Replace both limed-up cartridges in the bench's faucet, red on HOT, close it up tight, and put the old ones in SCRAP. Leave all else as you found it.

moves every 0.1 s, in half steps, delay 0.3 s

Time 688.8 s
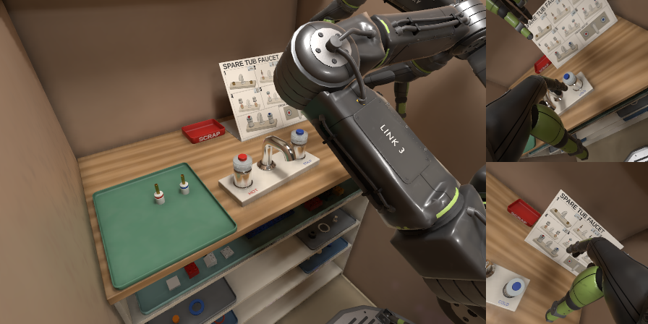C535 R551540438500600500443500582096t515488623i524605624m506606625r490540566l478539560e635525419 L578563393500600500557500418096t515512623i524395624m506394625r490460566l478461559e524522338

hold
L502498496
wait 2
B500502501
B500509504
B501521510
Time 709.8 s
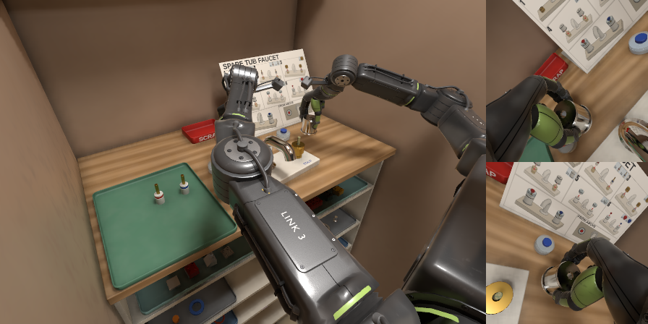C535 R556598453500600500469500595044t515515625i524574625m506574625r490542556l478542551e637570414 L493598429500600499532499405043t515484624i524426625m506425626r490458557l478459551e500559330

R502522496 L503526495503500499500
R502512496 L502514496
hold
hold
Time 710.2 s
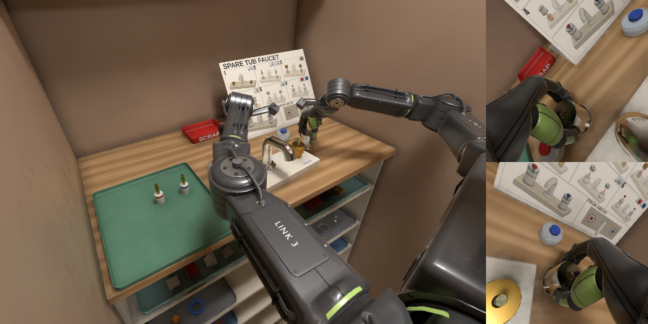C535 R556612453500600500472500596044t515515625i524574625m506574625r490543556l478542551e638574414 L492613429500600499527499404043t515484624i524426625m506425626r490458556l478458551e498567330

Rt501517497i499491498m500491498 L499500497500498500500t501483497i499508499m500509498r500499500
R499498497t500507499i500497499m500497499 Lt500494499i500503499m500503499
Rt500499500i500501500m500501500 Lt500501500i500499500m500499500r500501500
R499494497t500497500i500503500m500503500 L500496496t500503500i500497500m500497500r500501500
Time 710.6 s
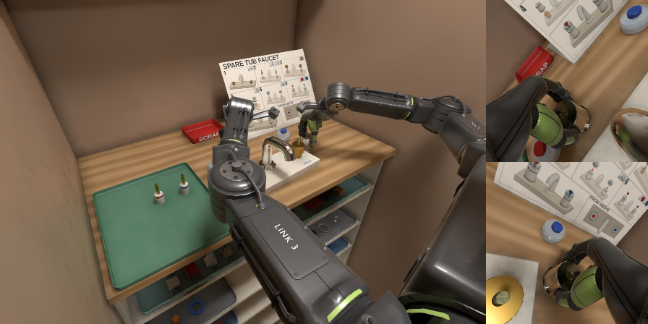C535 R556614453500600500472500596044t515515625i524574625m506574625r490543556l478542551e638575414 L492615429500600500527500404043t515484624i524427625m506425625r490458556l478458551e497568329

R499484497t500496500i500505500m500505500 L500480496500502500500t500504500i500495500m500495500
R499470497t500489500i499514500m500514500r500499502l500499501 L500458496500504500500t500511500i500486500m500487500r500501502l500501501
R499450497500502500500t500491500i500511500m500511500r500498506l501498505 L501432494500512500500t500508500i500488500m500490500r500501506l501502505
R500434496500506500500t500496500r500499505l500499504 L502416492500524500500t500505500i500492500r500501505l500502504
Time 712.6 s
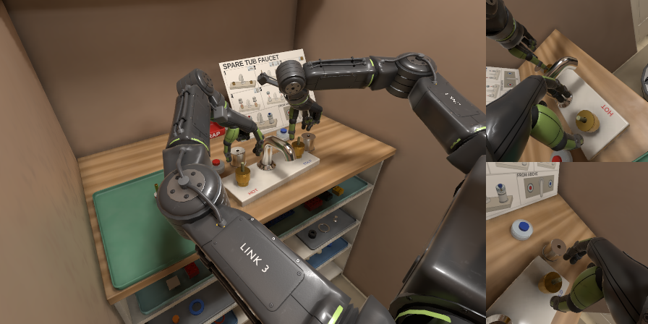C535 R543594431500600500567500574067t515506625i524587626m506588625r490540566l478539559e603546411 L498595397500600501410500457066t515494624i524412625m506412625r490460566l479461559e483563318

R502514496t500504500i500496500m500495500e498498499 L497516496t500495500i500505500m500505500
R503532495e499494497 L496534495
R502546496t500504500i500496500e496492495 L496548495i500505500
R502550496t500501500i500499500m500499500e491492495 L497552496t500496500m500502500
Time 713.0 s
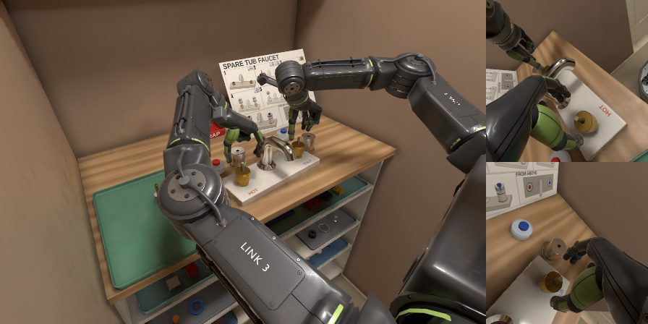C535 R543595431500600500567500574067t515506625i524587626m506588625r490540566l478539560e602546411 L498596397500600500409500458066t515494624i524412625m506412625r490460566l479461559e483563318

R502540496t500508500i500496500m500496500r500500499l501500499e491492495 L499544497t500501500
R502526496t500502500i500498500m500498500r499500500l501500500e492498498 L499526497t500494500i500503500m500504499r500500499l500499499
R501512498t500510499i500495499m500495499r500500498l500501498e494502499 L502512496t500501500i499500500m501500500r500500501l500499500
R499502497t500498500i500501500m500502500r500500501l500500501 Li500499500m500499500
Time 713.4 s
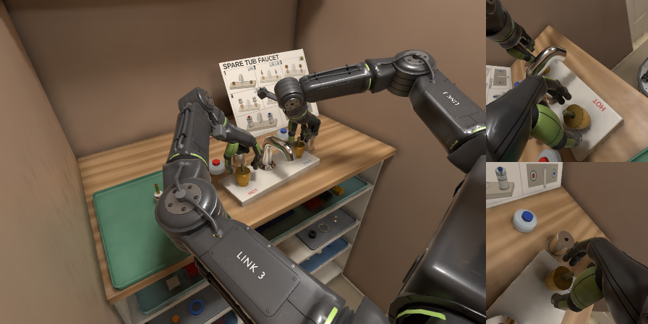C535 R543606431500600500567500574059t515510625i524583626m506583625r490540566l478539560e601545410 L497607396500600499409500458056t515488624i524418625m506417626r490460566l479461559e482569317

Rm500502500 Lt500502500i500499500r500500501l500500501
Rr500500501 L499496497t500501500
hold
Rt500506500i500494500m500494500 Lt500494500i500506500m500506500
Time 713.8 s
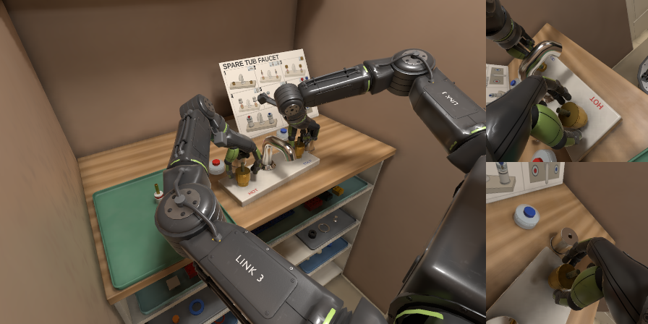C535 R543608431500600500567500574050t515515624i524580625m506580625r490540565l479539559e601544410 L497609396500600500409500458055t515488624i523418625m506418625r490460566l479461559e481571317

R501498498500498500500t500512500i500488500m500488500 Lt500488500i500512500m500512500
Rt500512500i500488500m500488500 L501498498500498500500t500488500i500512500m500512500
R502498496500500500500t500503500i500498500m500499500 Lt500493500i500504500m500507500
R502496496500496500500t501511497i499497498m500497498r500500498l500501498 L500498496500494500500t501493498i500502499m500501499r500500499l500500499
R499498497500462500500t502523493i498491497m500491496r500500497l501500497 L500498496500462500500t502481495i499508498m500506497r500500497l501500497
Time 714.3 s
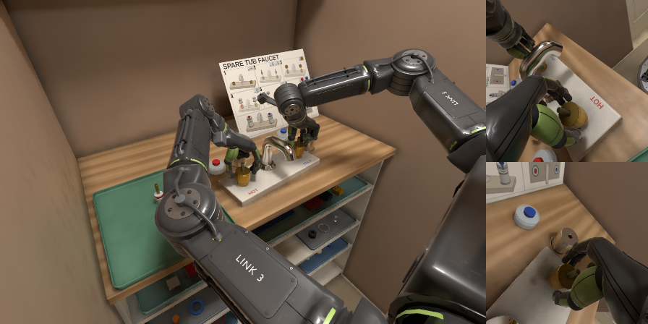C535 R543608431500600500567500575045t515517625i524577626m506577625r490540566l479539560e601544410 L497609396500600500409500458046t515484625i524423625m506423625r490460566l478461560e481571317

R499498497500424500500t502530490i498486496m499487495 L499498497500424500500t502475493i498512497m500509496
R501496498500412500500r500500497l501501497e574496509 L502498496502412501500t502481495i498510498m500507497r500500497
R501496498499412502500t501529491i499484497m500485496r500500497l501500497 L504498497502412501500t502479495i498513497m500510497r500500497l501500497
R501496498499416502500 L501498498500414500500t503476494i498514497m500511497r500500497
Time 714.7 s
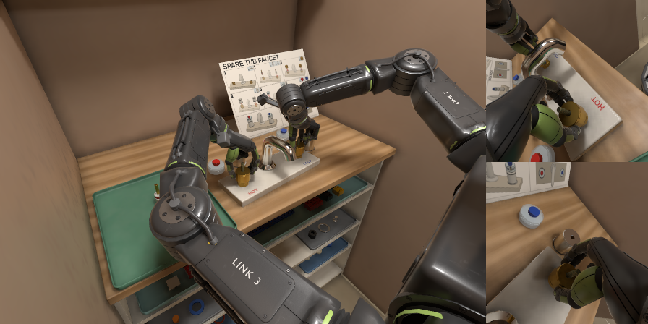C535 R543609431500600500557500582037t516521624i523572625m506573624r490540565l479539558e603544411 L497609397500600499416499446036t515479624i524427625m506428625r490460565l478461559e478572313

R501496498499416502500r500500497l500500498 L500498500500414500500t504473492i498516496m500513496r500500497
R501496498500418500500l500500498e575520498 L500498500500416500500t505470491i498516496m500513496r500500497l500500498
R501498498500418500500 L500498500500416500500t505469490l500500498
R501498498499414502500r500501497l500501498 L500498500500412500500r500499497l500500498
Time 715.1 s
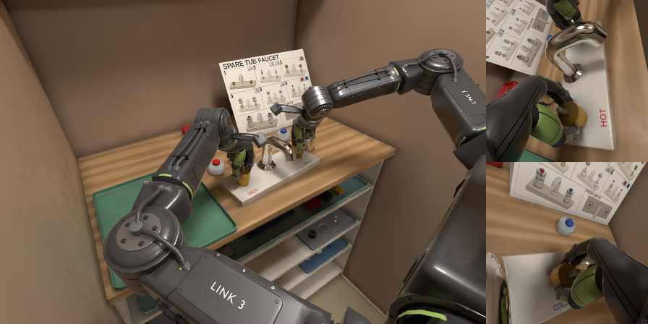C535 R543608431500600500494500600035t516522624i524571625m506572625r490540561l479539555e620545412 L497609396500600500466500406035t513479624i524428625m506429624r490460562l479461555e470568302

R501498498497414501500e555526494 L500498500500412500500t506469490l500499498
R501498498499418502500 L500498500500416500500
R499498497499422502500 L500498500499420502500
R499498497500422500500r499501499l500501499 L500498500499420502500m499512496r499499499l500499499
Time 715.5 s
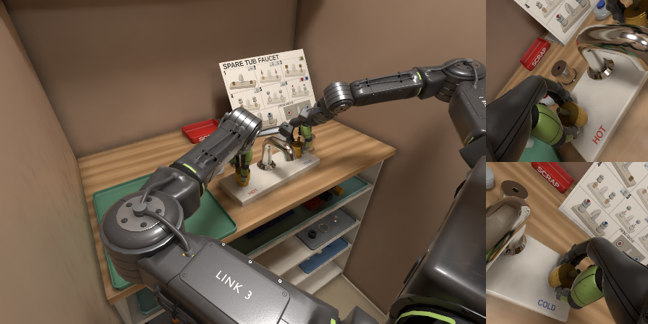C535 R543608431500600500436500577035t515522624i524571625m506572625r490540559l479540553e636551412 L497609396500600500528500404034t513479624i524429625m506430624r490460559l479461553e471561303

R499498497500422500500e491530509 L499498502500420500500
R500498500500422500500e479546514 L499498502500420500500
R500498500500416500500t502530490i498486496r500502499e464554518 L500498500499416502500t508468490r500498499l500499500
R501498498501404498500 L500500500497406501500
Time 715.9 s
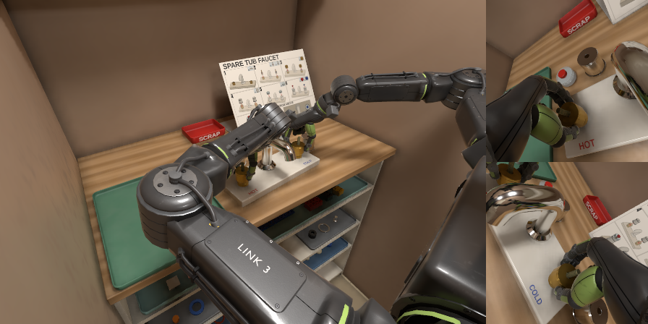C535 R543608431500600500404500527035t515522624i524571625m506572625r490541557l479541552e641556411 L497609396500600500578500438034t513479624i524429625m506430624r490459557l479459551e479558313

R499498497500408500500 L500500500498408499500
R499498497498446499500 L500500500498444499500
R499498497501482498500
L501498498500496500500t511468490
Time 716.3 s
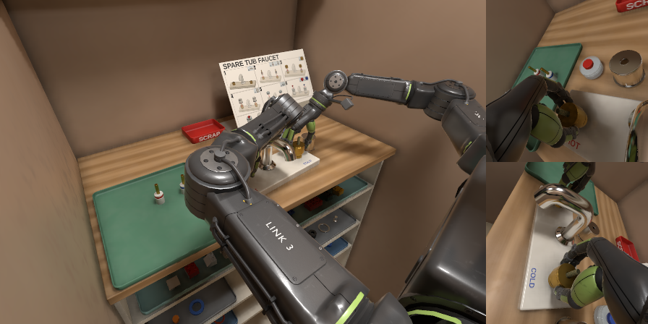C535 R543608431500600500407500463035t515522624i524571625m506572625r490543556l478542551e634565415 L497609396500600500600500497034t512479624i524429625m505430625r490457556l478458551e492559325

hold
L500500500
Rt501520495i499491498m500491497 Lt506479495i499510498m500508498
R499498497500502500500t500505499i500498499m500498499 L501500498500502500500t501495500i500502500m500502500
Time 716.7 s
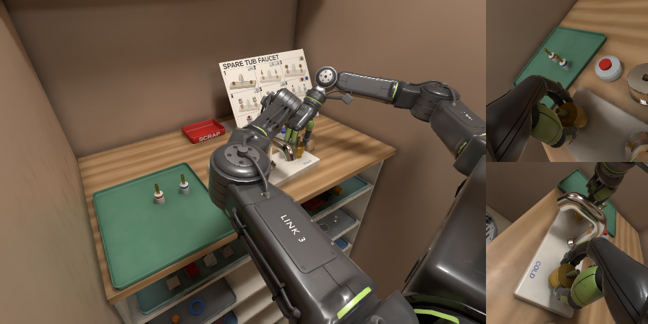C535 R543608431500600500419500442035t515522624i524571625m506572625r490543556l478542551e628566416 L497609396500600500598500522034t512479624i523429625m505430625r490457556l478458551e498560329

R499498497500516500500t500498500i500502500m500501500 L499500497500516500500t500502500i500499500m500499500
R501498498501552498500t500497500i500504500m500504500 L499500497499552497500t500504500i500497500m500497500e459484470
R501498498501584498500t500493500i500507500m500507500r500499501l500500501 L499500497499584497500t500506500i500493500m500493500r500501501l500500501
R500496496502590501500t500490500i499510500m500510500r500498504l500499504 L501496494498590499500t501509500i500490500m501489500r500503503l501502503
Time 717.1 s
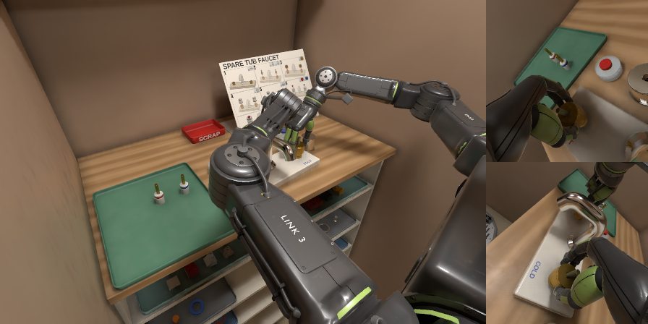C535 R543608431500600500418500442036t515521624i524571625m506572625r490543556l478542551e628566416 L497609396499600501598501521035t513479624i524428625m505429625r490457556l478458551e498560329

R498494495502586501500t500493500i499507500m500506500r500499503l500499503 L501496494500584500500t502507500i500493500m501492500r500502506l501503504
R500496496500582500500t500497500i499503500r500498506l501498506 L499498497501580498500t502503500m501496500r500502506l500501503e448500449
R501498498500582500500t500501500m500499500r500499504l500500503 L498500499499582497500t501499500l500501502
R498498499502582501500r500500504l500500503 L499498497500582500500l500500502
